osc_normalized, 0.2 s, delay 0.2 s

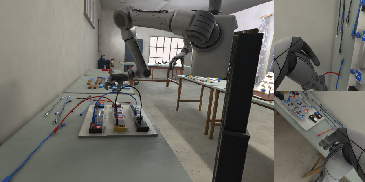R 308 -542 301, 0 0 -100, 71 71 0, 104, tips 9 -10 133, 25 112 135, 7 113 135, -11 113 131. L 571 136 184, 3 78 -62, -97 -12 -20, 13, tips 16 -30 122, 18 -71 124, 6 -47 80, -11 -43 71. Base. Camera 17 1041 400, 38 -90 -20, -92 -40 5

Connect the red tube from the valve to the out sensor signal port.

[0.000, 0.000, 0.000, 0.000, 0.000, 0.000, -1.00, 0.000, 0.000, 0.000, 0.000, 0.000, 0.000, 0.000, 0.000, 0.000, 0.000, 0.000, 0.000, 0.227, 0.020, 0.257, -0.125, 0.048, -0.381, 0.77, 0.000, 0.000, 0.000, 0.000, 0.000, 0.000, 0.000, 0.000, 0.000, 0.000, 0.000, 0.000, 0.000, 0.000, 0.000]
